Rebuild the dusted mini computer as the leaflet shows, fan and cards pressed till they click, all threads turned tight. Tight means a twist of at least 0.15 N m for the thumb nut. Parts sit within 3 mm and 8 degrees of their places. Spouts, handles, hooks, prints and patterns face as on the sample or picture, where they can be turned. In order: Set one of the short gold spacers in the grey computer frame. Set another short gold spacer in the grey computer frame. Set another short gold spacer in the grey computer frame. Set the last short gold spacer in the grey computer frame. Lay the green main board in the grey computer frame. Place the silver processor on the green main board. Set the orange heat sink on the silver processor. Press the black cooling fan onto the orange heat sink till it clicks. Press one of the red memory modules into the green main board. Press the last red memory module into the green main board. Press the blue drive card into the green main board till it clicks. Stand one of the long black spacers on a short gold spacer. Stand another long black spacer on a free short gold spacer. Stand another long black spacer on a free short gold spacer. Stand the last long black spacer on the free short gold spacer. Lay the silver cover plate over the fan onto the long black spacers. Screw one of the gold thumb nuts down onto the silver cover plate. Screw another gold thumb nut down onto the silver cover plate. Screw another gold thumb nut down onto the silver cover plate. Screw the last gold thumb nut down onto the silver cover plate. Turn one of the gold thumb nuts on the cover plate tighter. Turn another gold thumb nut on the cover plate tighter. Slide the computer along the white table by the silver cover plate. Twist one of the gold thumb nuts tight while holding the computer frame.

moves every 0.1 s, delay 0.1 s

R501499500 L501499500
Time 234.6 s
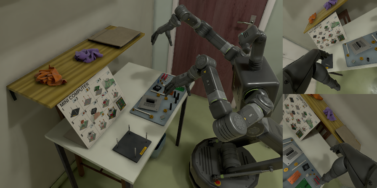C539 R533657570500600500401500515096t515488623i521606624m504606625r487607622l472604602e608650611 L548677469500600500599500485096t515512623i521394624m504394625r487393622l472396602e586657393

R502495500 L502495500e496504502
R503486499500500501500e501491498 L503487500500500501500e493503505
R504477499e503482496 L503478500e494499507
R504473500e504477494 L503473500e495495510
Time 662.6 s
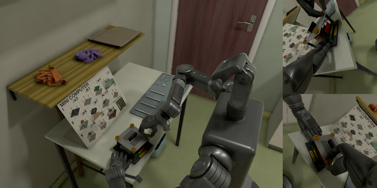C539 R509722436500600500403500526012t512533623i525557625m505563625r490542557l478542551e559676505 L472749399482598509485507401030t555396574i527356596m504347602r482355597l460377585e497695297

hold
Li501510511
Rt513531486m500481490r500501500 Lm503513513
R499500502500513499500i496486494m500480490e489500491
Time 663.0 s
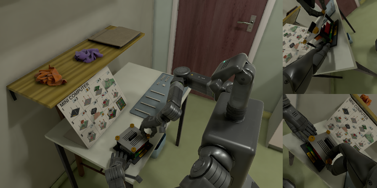C539 R509722436499600500405499532012t511533623i525557625m505563625r490542556l478542551e558676504 L472749399482598510485507401030t555396574i527356597m504347602r482355597l460377585e497695297

R499500502500529499500e475496479 Li501509510
R500499501500527500500t513532485e477492480 Li501510510m503514513
R500499501500514500500i495486494 Li501510510
hold
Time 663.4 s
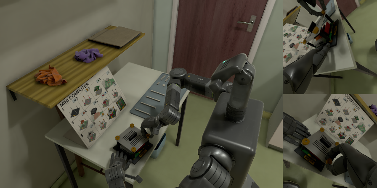C539 R509722436499600500419500558011t511534623i525556625m504563625r490543556l478542551e551674498 L472749399483598510485507401030t555396574i527356597m504346602r482355597l460377585e497695297

hold
R500500502500518499500t515532485e485486487 Li501509509
R500500502500532499500e476475478
R500499502501525500500t516533484i496485493m501479489
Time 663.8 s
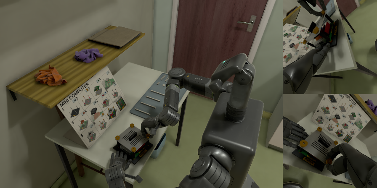C539 R509722436500600499426500567011t511534623i524557625m504563625r490543556l478542551e548672496 L472749399482598510485507401030t555396574i527356597m504347602r482355597l460377585e497695297

R502500502t509532485i496485494m501476488e494494493 Li501510510
Rt494516491m503483492
R505499499t494515492i498485494 Lm501515514
Rt493516492i499485494m499487494 Li499511510m501515514
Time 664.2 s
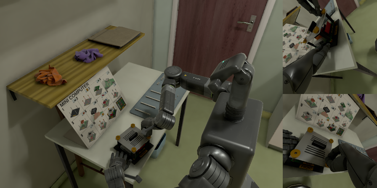C539 R508722437499600501442499582000t527551618i521553624m506555623r490543556l478542551e544667492 L472749399483598510484507401030t555396574i528356596m506346601r482355597l460377585e497695297

Rt496516491i499485493
Rt495509495i499490495m500493496r500499501l500500501 Lm500515514
Rt492491503i500503499m500505500r500499502l501498505e499493500 Li499511511
Rt490476506i499514501m500516503r500497506l501497506 Lm500515514
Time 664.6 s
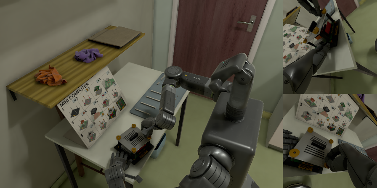C539 R508722437499600501443499582000t528550618i525554625m506552623r490543556l478542551e544667491 L472749399483598510484507402030t555396574i528357597m505346601r482355597l460377585e497695297

Rt490473507i500515501m501518503r500498508l501498506 Li499511511
Rt488471506
Rt487472505m500505500r500501503l500500503 Lm500515515
Rt485471504m500501500r500500502 Li498511511
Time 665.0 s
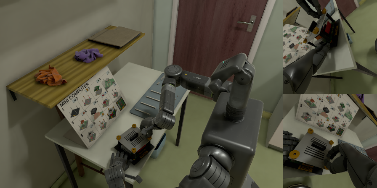C539 R507722437498600501443499582016t526539621i524570626m507571625r490540565l479539558e543665491 L472749399483598510484507402030t555396574i528357597m506346601r482355597l460377585e497695297

Rt483470503 Lm499515515
Rt481469502 Lm498515514
Rt479468502 Lm498516515
Rt477469501e499497500 Li497511511
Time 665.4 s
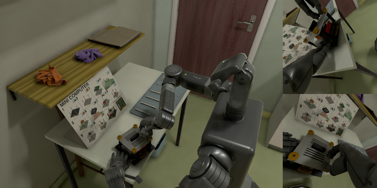C539 R507722437498600501444498583023t524533621i524571626m506571625r490540566l479539560e543665491 L473749399483598510483507402030t555396574i528356596m506346601r482355597l460377585e497695297

R508502498t475470500 Lm497515514
Rt474471499e499492499
Rt473472498e499489499 Li496512512m496515514
R509502498t473472497 Lm496516515
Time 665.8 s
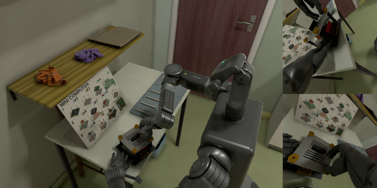C539 R507721437498600500444498583030t520526624i524571626m506571625r490540566l479539560e543661491 L473750399483598510482507402030t555396574i529356596m506346601r482355597l460377585e497695297

R509501498t473473496e499491498 Li495512512m495517515
R509499498t472474496e500487500
R509496499t472475495e500486499 Li495513513m495517516
R509493499e501486500
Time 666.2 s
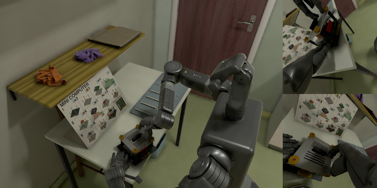C539 R507721437498600501444498583034t517522625i524571626m506571625r490540566l479539560e542658490 L473749399483598510482507402030t555396574i527356596m505346601r482355597l460377585e497695297

R508491499t476481495e501485499 Lm499511510
R505493499t485492496i500499500e501488499 Li499508507m501504503
R501498500t515515503 Lm501503503
Rt522521504 Li501505504m502505504
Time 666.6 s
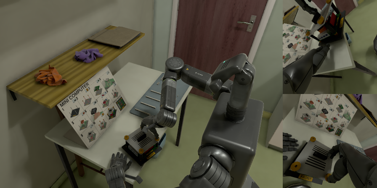C539 R509718437499600501443499582055t492501621i524572626m506571625r490540566l479539560e543652490 L473750398482598508484505401024t555396574i523362603m501352607r482355597l460377585e497695298

Rt519519502i499498499 Li502505504m503504504
Rt509510500i499497499 Li502503503m503503503
Li502503503m503503503
R500493501 L500502498i502502502m502502502
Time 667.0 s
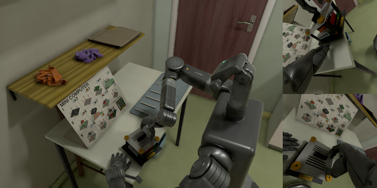C539 R509718437500600500442499581035t514522624i523571625m506571625r490540566l479539560e543652490 L472751398482598507484504401026t555396574i525360601m503350606r482355597l460377585e497695298

R499485500t501500500i500499500m500499500e501486498 L501496498i502502502m502502502
R491481497500496500500t500503500i501501500m500496500e500481495 L501490499i502501501m502502502
R481482493500492500500i501502500e499485495 L501484499i501500500m502501501
R480493493500492500500t500501500i500499500m500499500e497495494 L500481498i500497497m500498498
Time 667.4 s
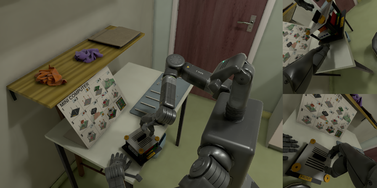C539 R506712436500600500439500579031t515524624i524571625m506569625r490540566l479539560e543646489 L472748397483598503485501401025t555396574i527361601m505351606r482355597l460377585e495694298

R486505496500494500500t501510498i499493499m500496498r500500498l500500499 L500482495i499496496m499496496
R494511498t500502500i500497500m500499500r500501500l501500500 L502486493
R499509500t500505500i500499500m500497500 L501490493m499498498
R501505500t500497501m500502501r500500501l500500501 L501494495
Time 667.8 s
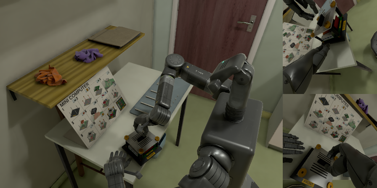C539 R500714434500600500433500574021t515530623i523566625m506566624r490540565l479539559e542647488 L472742395482598502485499401029t555396574i527357598m505348603r482355597l460377585e495691296

hold
L501499500
hold
R502499501
hold
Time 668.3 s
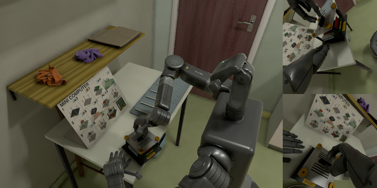C539 R500715434500600500433500574025t515527624i523567625m506567625r490540566l478539560e542648487 L472741394482598502485499401029t555396574i526357597m504347602r482355597l460377585e496690295

hold
L502498501
hold
hold
hold
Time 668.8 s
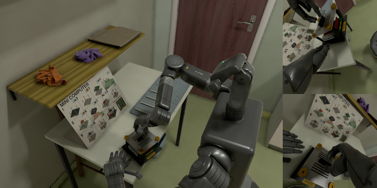C539 R500715434500600500433500575025t515527624i523567625m506567625r490540566l478539560e542648488 L472741394482598502485499401029t555396574i526357597m504347602r482355597l460377585e496690295

R502505500
R502512500
R502514500
R502512500
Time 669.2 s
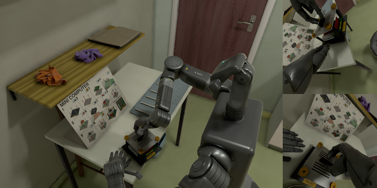C539 R501719434500600500433500575025t515527624i523567625m506567625r490540566l478539560e541651487 L472741394482598502485499401029t555396574i526357597m504347602r482355597l460377585e496690295

R502507500
hold
hold
R501499501t500502500i500499500m500497500
Rt500505500i500497500m500495500
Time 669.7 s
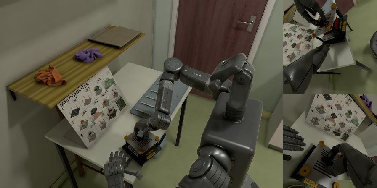C539 R501721434500600500433500575025t515527624i523567625m506567625r490540566l478539560e541652487 L472741394482598502485499401029t555396574i526357597m504347602r482355597l460377585e496690295

Rm500495500
R501499500t500504500i500497500m500495500
Rt500504500i500497500m500495500 L501499500
Ri500497500m500495500
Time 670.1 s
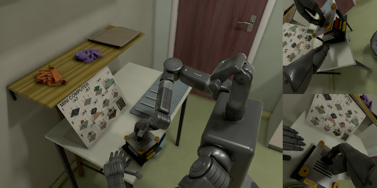C539 R501721434500600500433500575014t516533624i523563625m506560625r490540566l478539560e541652487 L472741394482598502485499401029t555396574i526357597m504347602r482355597l460377585e496690295

Rt499504500i500497500m500499500
Rt500499500i500497500
Ri500496501
Rt500499500
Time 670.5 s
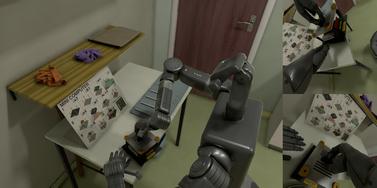C539 R501721434500600500433500575012t515534625i524560625m507560626r490540566l478539560e541652487 L472741394482598502485499401029t555396574i526357597m504347602r482355597l460377585e496690295

Rt500507498i500498499m500496498l500500499
Rt502521492i498491496m499489495r500500497l501500498
Rt504533485i497485493m499483492l501500497
Rt505536481i497483492m498482490r500500497
Rt505535482i497483492r500500497l501500497
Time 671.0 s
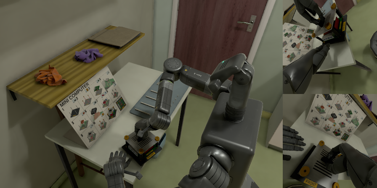C539 R501722434500600500433500575007t515536624i523559625m507559625r490540564l479539558e541652487 L472741394482598502485499401029t555396574i526357597m504347602r482355597l460377585e496690295

Rm500482490r500500497
R502498501499500500500r500500497l501500498
Rt506535482r500500497l500500498
hold
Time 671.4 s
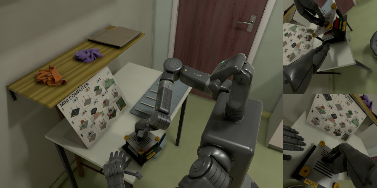C539 R501722433500600500433500574007t514536624i521558625m500558624r491540561l480539555e541652487 L472741394483598502485499401029t555396574i526357597m504347602r482355597l460377585e496690295

R502497501t505535482m505482490r500501497l500501498
R501495501
R501493501
R501492500m498482491r499501499l500501499
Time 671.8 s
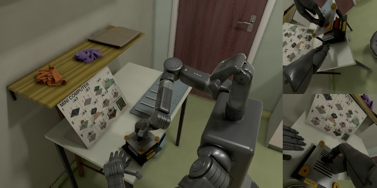C539 R501721434500600499433501574007t515537624i522558625m507558625r491541558l479540553e541652488 L472741394482598502485499401029t555396574i526357597m504347602r482355597l460377585e496690295

R501492500
R501492500
Rr500501499l500501499
L502499500
Rt505536481r500502499
R498492501500498500500
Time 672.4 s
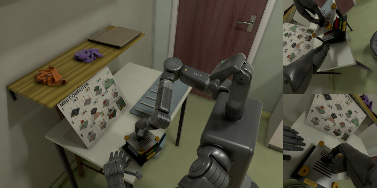C539 R501721434500600500433501574007t515536624i522558625m508558625r490542556l478542551e541652488 L472741394482598502485499401029t555396574i526357597m504347602r482355597l460377585e496690295

R494492502500496500500
R491492503500495501500
R490492503500495501500e503492503
R491486503500494500500
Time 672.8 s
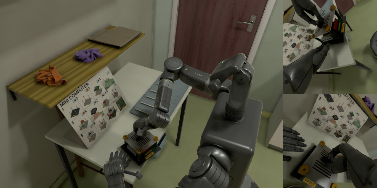C539 R498721434500600500429500570007t516536624i521558625m508558625r490543556l478542551e542651489 L472741394482598502485499401029t555396574i526357597m504347602r482355597l460377585e496690295

R491486503500494500500
R491491503500495501500
R492499504500495500500i499486494m497484491
R493508504500494499500t504526485m498489494
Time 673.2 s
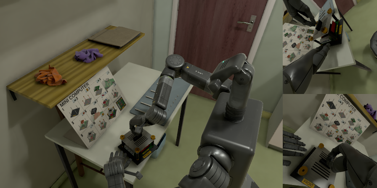C539 R493717436499600500424499564000t516547621i521554623m507551622r490543556l478542551e543649490 L472741394482598502485499401029t555396574i526357597m504347602r482355597l460377585e496690295

R492508503500494499500
R492503502500494500500t498495504i502502502m499500503r500497510l501497509
R493499502499495500500t498496504i502501502
R495501502499496500500i502499501r500498508
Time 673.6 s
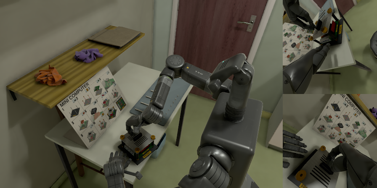C539 R490719437500600500419500558000t517546622i522555624m507551623r490542558l479541553e544650491 L472741394483598502485499401029t555396574i526357597m504347602r482355597l460377585e496690295

R497503502500497500500i500496500
R499504501t499500500i500495500
Rt499503498i499499499m500498499l500500499
Rt500505498i499499499m500497499r500500498l500500498
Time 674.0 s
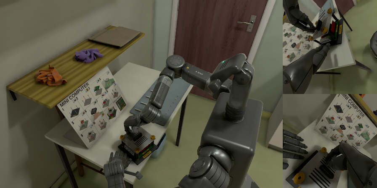C539 R487721437501600500416501554000t516543625i524553626m506551625r490540566l479539560e544651491 L472741394482598502485499401029t555396574i526357597m504347602r482355597l460377585e496690295

Rr500500497l500500497
R501494500r500500497
R501486501t499504499r500500498
R504482501500501500500t499502499i500500499m500500499l500501499
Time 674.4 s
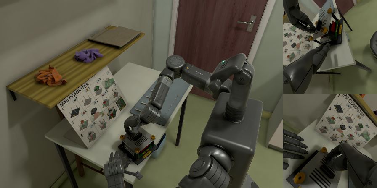C539 R487720437501600500416501554000t516544624i523554625m506550625r490540563l479539557e544651491 L472741394482598502485499401029t555396574i526357597m504347602r482355597l460377585e496690295

R507482500500504500500t499493500i501506500m500507500r500500501l500500501
R511488499500506500500t499485500i501511500m500515500r500500502
R513495499500508501500t499483500i500511500m500515500l500500502
R516500500500510500500i500507500r500500502
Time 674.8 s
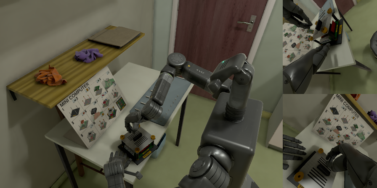C539 R490713437500600500420500560012t515534624i524562625m507561625r490540564l478539558e545647491 L472741394482598502485499401029t555396574i526357597m504347602r482355597l460377585e496690295

R516501500500511500500t500495500r500500502l501500502
R513501500500509500500
R511503500500506500500l500500501e497499495
R507503500500503500500
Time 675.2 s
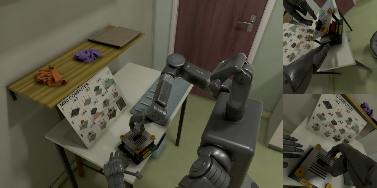C539 R496714437500600500429500570025t515527624i524566625m507567625r490540566l479539560e544648490 L472741394482598502485499401029t555396574i526357597m504347602r482355597l460377585e496690295

hold
hold
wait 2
R501498500
R502497499
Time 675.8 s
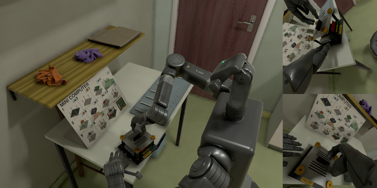C539 R497715437500600500430500572025t515526624i524566625m507567625r490540566l478539560e544648490 L472741394482598502485499401029t555396574i526357597m504347602r482355597l460377585e496690295

hold
hold
R501500501
R501506501
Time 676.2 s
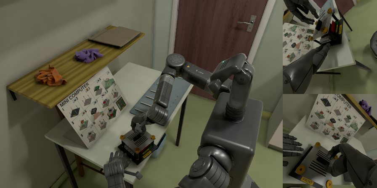C539 R497715436500600500430500572025t515526624i524566625m507567625r490540566l478539560e544648490 L472741394482598502485499401029t555396574i526357597m504347602r482355597l460377585e496690295

R501513501
R501515501
R501514501500501500500
R502508501
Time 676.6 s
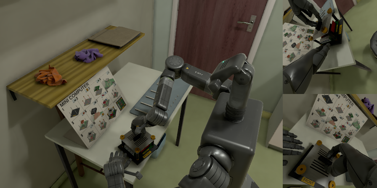C539 R497720437500600500430500572025t515526624i524566625m507567625r490540566l478539560e543651490 L472741394482598502485499401029t555396574i526357597m504347602r482355597l460377585e496690295

R502502500
hold
Rt500502500i500499500m500498500
Rt500504500i500496500m500496500
Rt500504500m500496500
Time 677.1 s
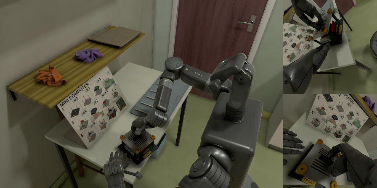C539 R497722437500600500431500572025t515527624i524566625m507567625r490540566l478539560e543652489 L472741394482598502485499401029t555396574i526357597m504347602r482355597l460377585e496690295

Rt500504500i500496500m500495500
Rt500503500i500496500m500495500
Rt500503500i500496500m500495500
Rt500503500i500496500m499500500
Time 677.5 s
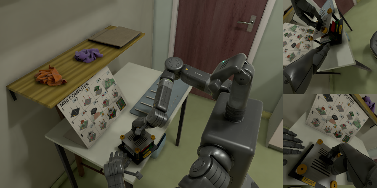C539 R497722437500600500431500572015t515532624i524561625m507561625r490540566l478539560e543652489 L472741394482598502485499401029t555396574i526357597m504347602r482355597l460377585e496690295

Rt500504500i500501500m500501500
hold
Rt499500500i499498500m500499500
Rt501511496i498491498m499492497r500500499l501500499
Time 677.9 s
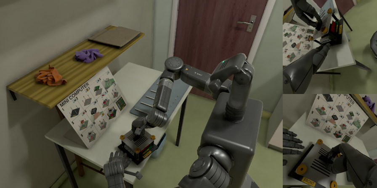C539 R497722437500600500431500572012t515535624i524561625m506562626r490540566l478539560e543652489 L472741394482598502485499401029t555396574i526357597m504347602r482355597l460377585e496690295

Rt502523491i497485495m499486494r500500497l501500497
Rt504531485i497482493m499484492
Rr500500497l501500497
Rm499485492r500500497l501500497
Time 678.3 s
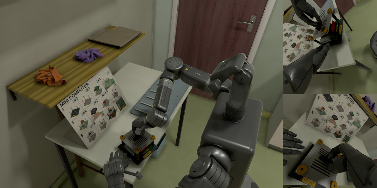C539 R497722437500600500431500572007t515537624i523559625m506559625r490540563l479539557e543652489 L472741394483598502485499401029t555396574i526357597m504347602r482355597l460377585e496690295

Ri497483493r500500497
R501499501r500500497l500500498
R499499502500498500500r500500497l500500498
R496499504500496500500
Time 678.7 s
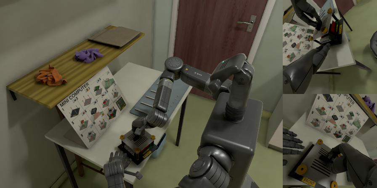C539 R497722437500600500431500572007t515537624i524559625m505559625r491540560l479539554e543652489 L472741394482598502485499401029t555396574i526357597m504347602r482355597l460377585e496690295

R493499505500495501500
R491498506501495501500t504531485m501487494r499501499l500501499
R491499506500495500500
R491499506500496500500
